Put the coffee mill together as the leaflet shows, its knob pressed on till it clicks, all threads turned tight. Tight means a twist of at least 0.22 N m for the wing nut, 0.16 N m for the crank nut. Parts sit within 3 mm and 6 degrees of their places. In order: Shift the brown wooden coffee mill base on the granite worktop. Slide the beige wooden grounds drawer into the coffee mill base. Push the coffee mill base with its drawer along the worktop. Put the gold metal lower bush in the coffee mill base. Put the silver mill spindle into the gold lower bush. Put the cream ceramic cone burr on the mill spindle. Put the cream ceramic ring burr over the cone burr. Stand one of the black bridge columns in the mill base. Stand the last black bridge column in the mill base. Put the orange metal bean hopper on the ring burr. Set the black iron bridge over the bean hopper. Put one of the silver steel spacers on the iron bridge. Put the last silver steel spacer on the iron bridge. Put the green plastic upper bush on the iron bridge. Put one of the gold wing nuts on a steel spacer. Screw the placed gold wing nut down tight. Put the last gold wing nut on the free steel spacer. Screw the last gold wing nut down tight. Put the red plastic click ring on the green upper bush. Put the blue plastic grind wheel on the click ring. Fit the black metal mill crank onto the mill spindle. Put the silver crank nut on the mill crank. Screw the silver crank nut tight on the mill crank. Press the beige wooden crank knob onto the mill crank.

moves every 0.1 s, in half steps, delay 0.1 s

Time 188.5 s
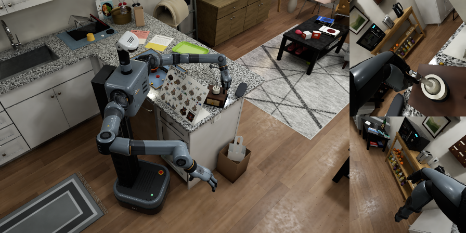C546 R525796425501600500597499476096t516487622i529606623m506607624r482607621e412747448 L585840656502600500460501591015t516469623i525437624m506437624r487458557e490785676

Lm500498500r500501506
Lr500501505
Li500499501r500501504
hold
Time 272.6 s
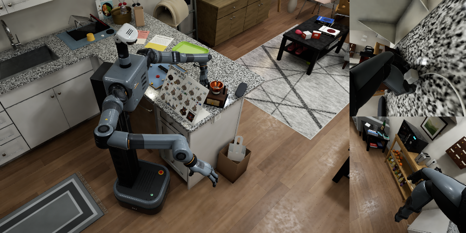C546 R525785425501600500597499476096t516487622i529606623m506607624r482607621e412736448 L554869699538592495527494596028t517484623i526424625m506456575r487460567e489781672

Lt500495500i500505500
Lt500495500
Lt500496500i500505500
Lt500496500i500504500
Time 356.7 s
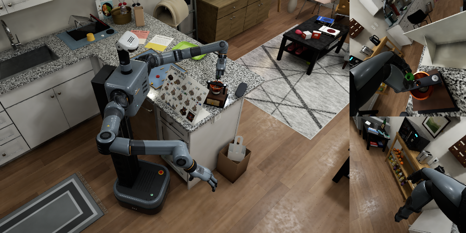C546 R525795425501600500597499476096t516487622i529606623m506607624r482607621e412747448 L571817662496600498510502599021t517473623i525434625m506436625r487458557e494779675

L500510500
L500508500
L500506500
L500508500
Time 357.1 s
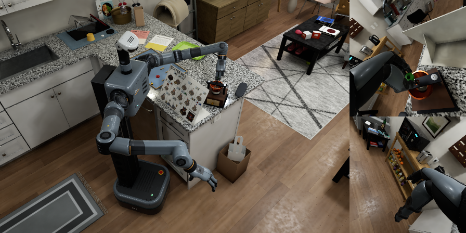C546 R525795425501600500597499476096t516487622i529606623m506607624r482607621e412747448 L571819662496600499510502599021t517473623i525434625m506436625r487458557e493780675

L500508500
hold
hold
hold
L497502500500500497500i499507497m500506498r500499500
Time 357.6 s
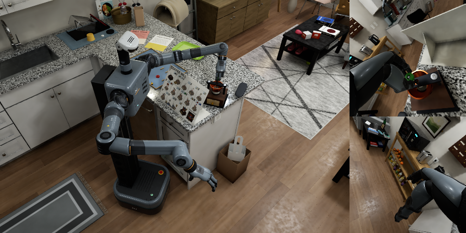C546 R525795425501600500597499476096t516487622i529606623m506607624r482607621e412747448 L571821662496600499510502599021t517473623i525434625m506436625r487458557e493780675

L497506500501500496500
L497508500
L500510500
L500512500
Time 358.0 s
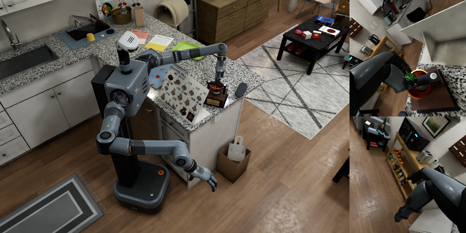C546 R525795425501600500597499476096t516487622i529606623m506607624r482607621e412747448 L571822662498600499510501599021t517473623i525435624m506436625r486457557e492781676

L500510500
L500506500
hold
hold
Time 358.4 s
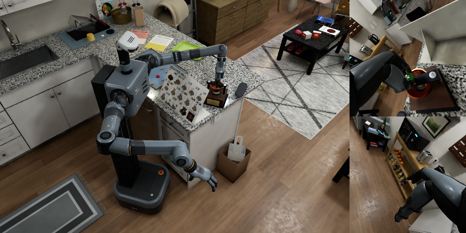C546 R525795425501600500597499476096t516487622i529606623m506607624r482607621e412747448 L571824662498600499510501599021t517473623i525435624m506436625r486457557e492782675

L498502499500500497500
L498508499501500496500
L499516502
L499522502
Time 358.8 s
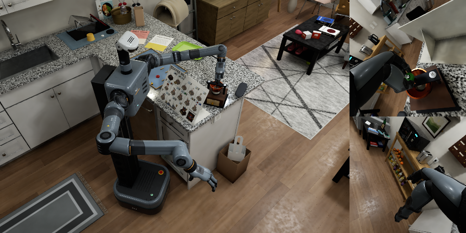C546 R525795425501600500597499476096t516487622i529606623m506607624r482607621e412747448 L571825662499600499511501599021t517473623i525435624m506436625r486457557e491783676

L499520502
L500514503
L499510502
L500508500
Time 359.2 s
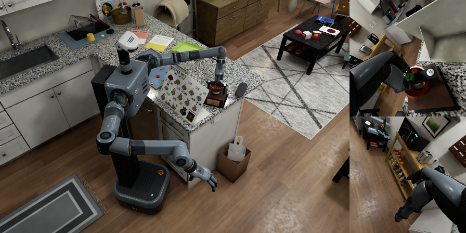C546 R525795425501600500597499476096t516487622i529606623m506607624r482607621e412747448 L571829662500600499511501599021t517473623i525435624m506436625r486457557e491784675

L500508500
L500508500
hold
hold
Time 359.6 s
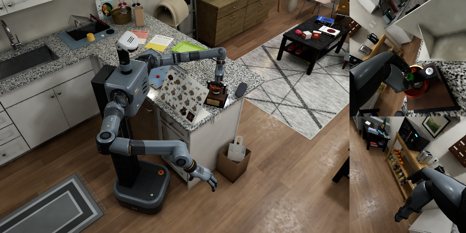C546 R525795425501600500597499476096t516487622i529606623m506607624r482607621e412747448 L571831662500600499510501599021t517473623i525435624m506436625r486457557e491785675

L500500500501500498500
L500502500
hold
Lt501490498i500505499m500505498
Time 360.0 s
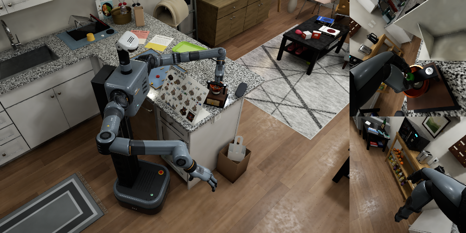C546 R525795425501600500597499476096t516487622i529606623m506607624r482607621e412747448 L571831662500600500511500599021t517473623i525435624m506436625r486457557e491785675

Lt500497500i500502500m500502500
Lt500501500i500499500m500499500
Lt500501500i500499500m500498500
Lt500501500i500498500m500497500
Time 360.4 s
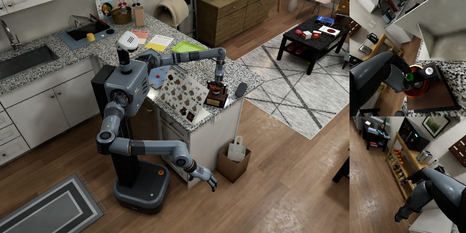C546 R525795425501600500597499476096t516487622i529606623m506607624r482607621e412747448 L571831662500600500511500599023t516475624i525434624m506436625r486457557e491785675

Lt500502500i500497500m500497500
Lt500505499i501494500m500492500r500501501
Lt500506499i501493500m500488500r500501505
Li500495500m500489500r500503507
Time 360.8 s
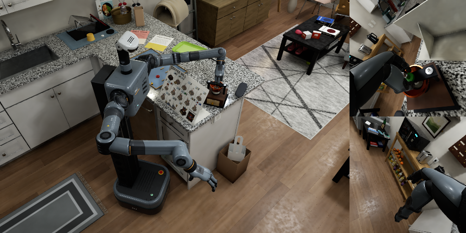C546 R525795425501600500597499476096t516487622i529606623m506607624r482607621e412747448 L571831662500600500510500599029t516477624i526430624m506432624r486457557e491785675

Lt500502500m500492500r500502507
L500498500m500500501r500501505
L500488500m500503500
L500476500
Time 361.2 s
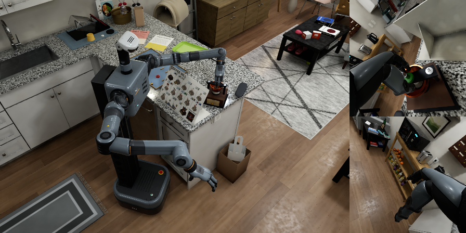C546 R525795425501600500597499476096t516487622i529606623m506607624r482607621e412747448 L571831662500600500511500599041t516481623i526425624m506421624r487460565e491785675

L499462502m500502500r500500501
L499450502
L500446500
L498452499
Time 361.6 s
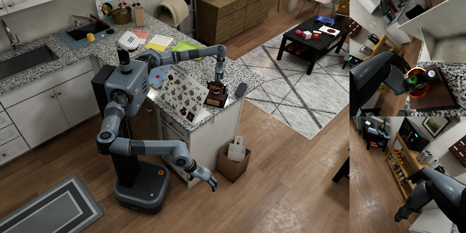C546 R525795425501600500597499476096t516487622i529606623m506607624r482607621e412747448 L571823662501600500511500599040t516481623i526425624m506425625r487460566e491782677

L500472500
L500490500
hold
hold
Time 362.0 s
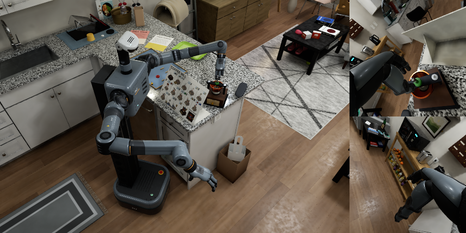C546 R525795425501600500597499476096t516487622i529606623m506607624r482607621e412747448 L571817662500600500511500599040t516481623i526425624m506425625r487460567e491780677

R500498500
R500490500e500488500 L500492500e497486503
R500476500e500474500 L500476500e497470503
R498460499e500462500 L500460500e499460502
R497452500e500458500 L497450500e500458500
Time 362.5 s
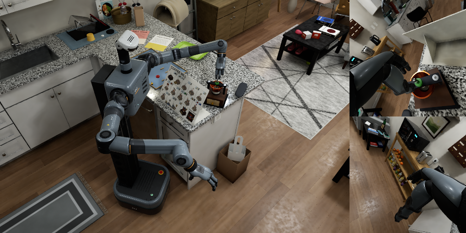C546 R525793425501600500597499476096t516487622i529606623m506607624r482607621e412744448 L571814662500600500510500599040t516481623i526425624m506425625r487460567e491777678

R499450502e500456500 L499448502e500456500
R499456502e500458500 L500456500e500458500
R500460500e500462500 L500462500e500462500
R501464498e500464500 L500464500e500464500
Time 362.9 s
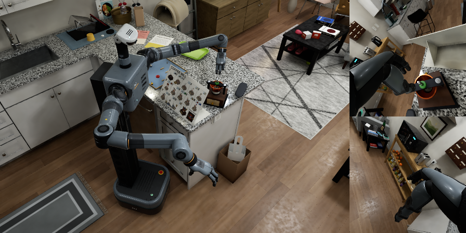C546 R525782425501600500597499476096t516487622i529606623m506607624r482607621e412734448 L571803662500600500511500599040t516481623i526425624m506425625r487460567e491767678

R500466500e500464500 L500464500e500464500
R500472500e500466500 L500472500e498466499
Re500476500 Le498478499
hold
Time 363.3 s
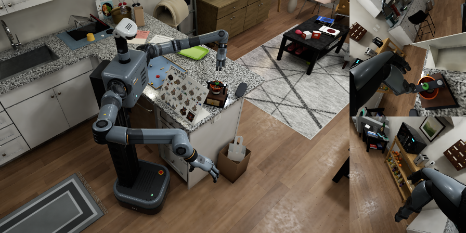C546 R525775425501600500597499476096t516487622i529606623m506607624r482607621e412727448 L571796662500600500510500599040t516481623i526425624m506425625r487460567e491759678

hold
hold
hold
B499500500
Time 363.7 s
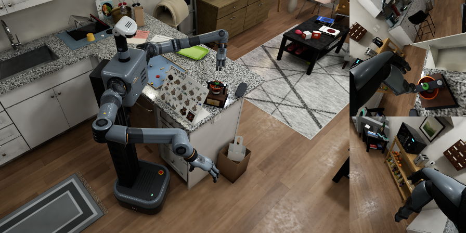C546 R525775425501600500597499476096t516487622i529606623m506607624r482607621e412725448 L571796662500600500510500599040t516481623i526425624m506425625r487460567e491759678

B492500500
B478500500
B464500502
B453500504
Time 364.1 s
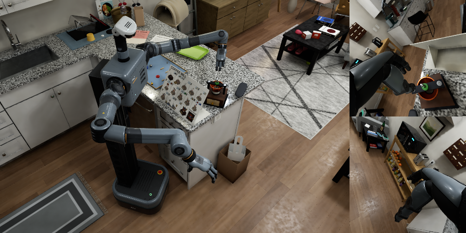C546 R522775425500600500597500475096t516487622i529606623m506607624r482607621e407725449 L569797662500600500511500599040t516481623i526425624m506425625r487460567e488759678

B446499504
B443499503
B447499502
B455499500
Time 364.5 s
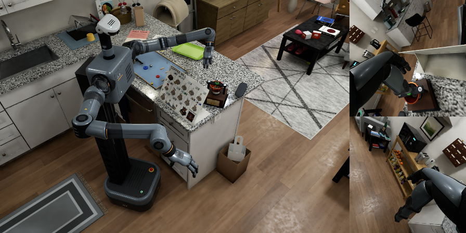C546 R498774433501600500597499476096t516487622i529606623m506607624r482607621e386725456 L544795670500600500511500599040t516481623i526425624m506425625r487460567e465759686

B466500500
B481500499
B494500503
B500500515
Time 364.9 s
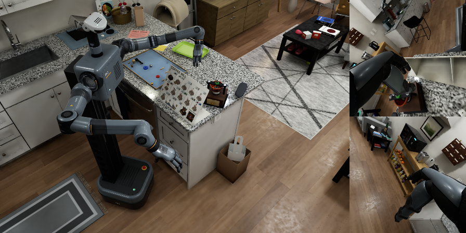C546 R483774438501600500597499476096t516487622i529606623m506607624r482607621e372725461 L529795675501600500511500599040t516481623i526425624m506425625r487460567e451759691

B501500532
R503498505 L501502506 B501500549
R500494510 B500500559
L494500511 B500500563
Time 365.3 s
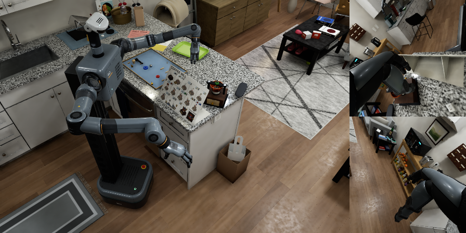C546 R499775448501600501599499485096t516487622i529606623m506607624r482607621e384725462 L523796688500600500502500600040t516481623i526425624m506425625r487460567e442759697

B500500561
L498498499 B500500553
B499500538
L503498493 B500500519
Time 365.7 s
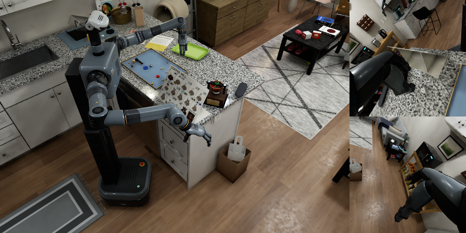C546 R522774476501600500600499503096t516487622i529606623m506607624r482607621e408726467 L502796717500600500483500599040t516481623i526425624m506425625r487460567e421759709

R498502493 L501498493 B504500508
R496502492 L501498493 B515500514
R503502497 L503500497 B529500531
B540501545
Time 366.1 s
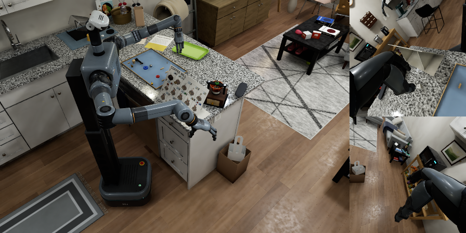C546 R529774483501600500600499508096t516487622i529606623m506607624r482607621e417725469 L497795722501600500478500598040t516481623i526425624m506425625r487460567e417759712

R521508512 L517512511 B544502550
B542502546
B533501534
B519500517
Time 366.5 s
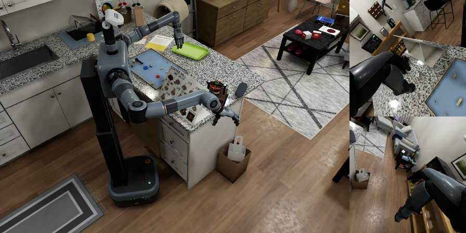C546 R565776510500600501597500523096t516487622i529606623m506607624r482607621e452726478 L497797742500600500464500593040t516481623i526425624m506425625r487460567e418759719

R474490484 L480486486
hold
R469490485
hold
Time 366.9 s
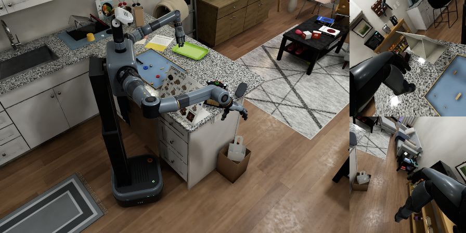C546 R572775515500600500597500526096t516487622i529606623m506607624r482607621e458724480 L499796746500600500462500592040t516481623i526425624m506425625r487460567e417759721

hold
hold
hold
hold
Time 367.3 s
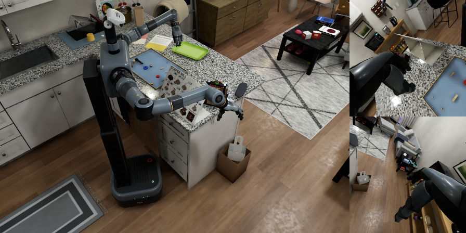C546 R568774515501600501597499525096t516487622i529606623m506607624r482607621e460725481 L495795745501600500462500592040t516481623i526425624m506425625r487460567e419759720

hold
hold
R488494498 L472492503501490498500t501498500m500501500
L463500514500478500500t501492499i500503500m500504499r500500499
